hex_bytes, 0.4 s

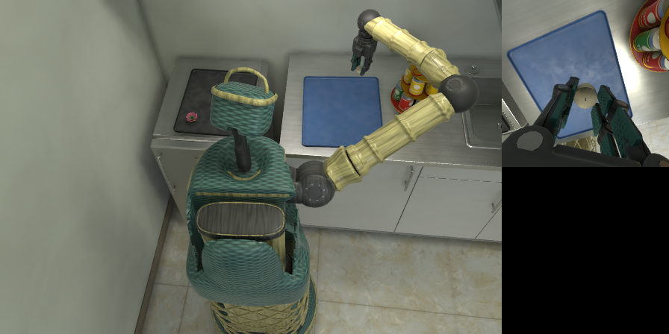R 352 1370 1378, -1 100 0, 74 1 -67, 32. Base. Camera 1602, -6 83 55, 100 8 0

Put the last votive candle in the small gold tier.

AD0BBB7167F67FB86EFFF800800800
